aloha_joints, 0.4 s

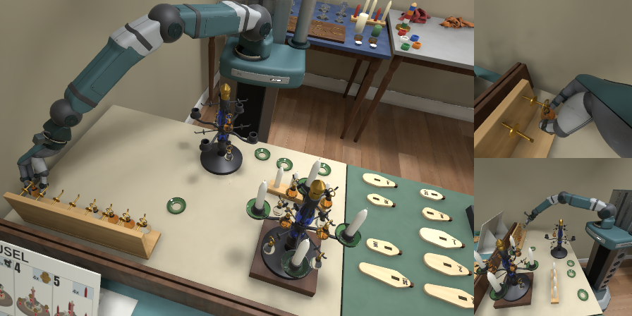R joints 42 72 52 15 67, 683 -505 77, 62 19 -76, -2 -97 -26, 13, tips 15 26 124, 15 63 126, 7 45 62. Torso joints 651. Base. Camera 1090 70 785, -68 -5 -73, -16 98 8
[0.727, 1.259, 0.907, 0.269, 1.170, 0.13, 0.015, 0.026, 0.124, 0.015, 0.063, 0.126, 0.007, 0.045, 0.062, 0.651, 0.000, 0.000, 0.000]

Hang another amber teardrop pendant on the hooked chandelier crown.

[0.742, 1.198, 1.032, 0.206, 1.169, 0.00, 0.016, 0.035, 0.123, 0.016, 0.054, 0.124, 0.007, 0.045, 0.062, 0.651, 0.000, 0.000, 0.000]
